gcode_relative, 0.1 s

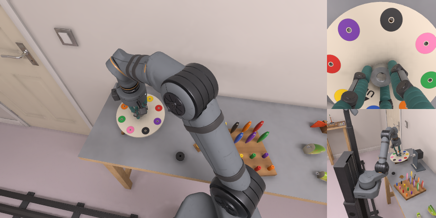R 302 533 90, 16 7 -98, -96 -23 -17, 33. Base. Camera 3 209 668, 51 33 -79, 55 -84 0

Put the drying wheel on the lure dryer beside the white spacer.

G91 G1 X-0.7 Y-9.3 Z9.4 A2.0 B-4.3 C-0.5 S0.8
